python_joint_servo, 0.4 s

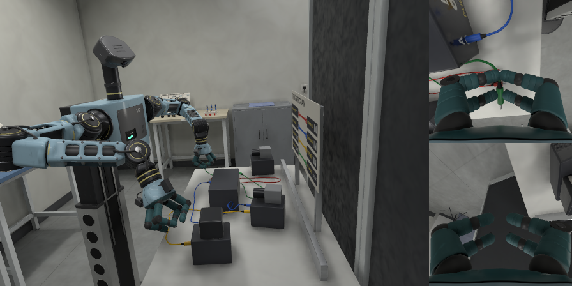R joints 41 96 -51 126 55 -63 -32, 461 -432 1045, 51 -25 -82, 29 95 -11, 16, tips 19 -16 109, 19 16 109, -19 16 109, -19 -16 109. L joints 45 82 -68 139 67 -78 54, 318 264 942, 5 -1 -100, -100 7 -5, 0, tips 19 6 109, 19 -7 109, -19 -12 109, -19 11 109. Torso joints 777. Base. Camera 747 -1011 1434, -27 93 -26, 96 26 -8
right.servo_j([0.708, 1.681, -0.882, 2.208, 0.962, -1.105, -0.553])
right.gripper.move(0.016)
right.move_thumb(0.019, -0.016, 0.109)
right.move_index(0.019, 0.016, 0.109)
right.move_middle(-0.019, 0.016, 0.109)
right.move_ring(-0.019, -0.016, 0.109)
left.servo_j([0.788, 1.428, -1.190, 2.418, 1.168, -1.355, 0.942])
left.gripper.move(0.000)
left.move_thumb(0.019, 0.006, 0.109)
left.move_index(0.019, -0.007, 0.109)
left.move_middle(-0.019, -0.012, 0.109)
left.move_ring(-0.019, 0.011, 0.109)
torso.move(0.777)
base.move(0.000, 0.000, 0.000)

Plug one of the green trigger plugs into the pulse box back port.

right.servo_j([0.709, 1.683, -0.881, 2.208, 0.964, -1.106, -0.554])
left.servo_j([0.890, 1.078, -1.325, 2.494, 1.106, -1.595, 0.712])
left.move_thumb(0.019, 0.003, 0.108)
left.move_index(0.019, -0.003, 0.106)
left.move_middle(-0.019, -0.007, 0.106)
left.move_ring(-0.019, 0.006, 0.106)
torso.move(0.776)
